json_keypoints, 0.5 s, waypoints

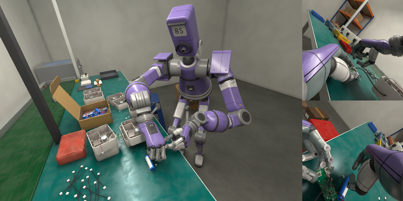R 748 13 45, 18 -7 -98, 56 83 4, 4, tips 18 33 107, 18 60 108, 7 44 74, -10 40 66. L 657 16 42, 57 -80 -17, -82 -55 -14, 7, tips 16 -43 124, 15 -76 126, 5 -54 123, -10 -40 66. Camera 1087 201 479, -79 -42 -45, -42 90 -9
{"right": {"points": [726.6, 21.7, 162.4, 741.5, 2.9, 44.2, 754.8, 22.5, 45.2], "thumb": [17.6, 33.2, 106.8], "index": [18.2, 60.2, 108.1], "middle": [6.5, 43.6, 74.4], "ring": [-10.0, 40.2, 66.0]}, "left": {"points": [588.8, 112.2, 62.4, 646.3, 8.4, 40.1, 668.4, 23.4, 43.9], "thumb": [16.0, -42.8, 123.5], "index": [15.4, -75.9, 126.3], "middle": [4.8, -53.7, 123.2], "ring": [-9.9, -40.2, 66.3]}}

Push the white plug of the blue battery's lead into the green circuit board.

{"right": {"points": [727.8, 21.8, 131.1, 743.2, 3.1, 13.0, 756.5, 22.7, 14.0], "thumb": [17.7, 33.9, 106.7], "index": [18.2, 59.9, 108.1], "middle": [6.5, 43.7, 74.6], "ring": [-10.0, 40.2, 65.7]}, "left": {"points": [588.9, 112.1, 62.4, 649.2, 10.2, 40.6, 665.6, 21.3, 43.4], "thumb": [15.5, -49.0, 121.2], "index": [15.0, -71.2, 125.8], "middle": [5.1, -52.5, 122.7], "ring": [-9.9, -40.0, 65.6]}}
